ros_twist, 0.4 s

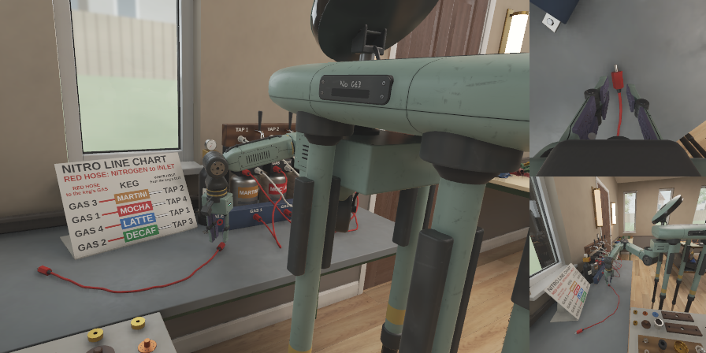R 623 89 795, 9 -11 -99, -77 -64 0, 29. Base. Camera -334 501 1271, 83 -50 -25, -50 -86 5

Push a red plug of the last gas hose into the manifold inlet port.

twist: {linear: {x: -0.001, y: -0.003, z: -0.080}, angular: {x: 0.00, y: 0.00, z: 0.28}}
gripper: {position: 0.029}
cmd_vel: {linear: {x: 0.000, y: 0.000}, angular: {z: 0.000}}
